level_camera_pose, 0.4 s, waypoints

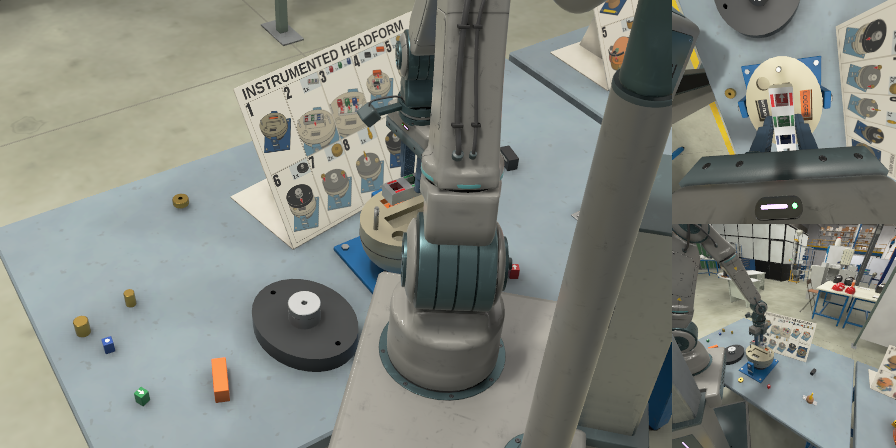R 129 871 1091, 0 100 0, -49 0 87, 30. Base. Camera 1079, 0 66 75, 100 -1 0
R532718523500600500451500587030 B500500500

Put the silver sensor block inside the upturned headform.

R534727523500600500450500586020
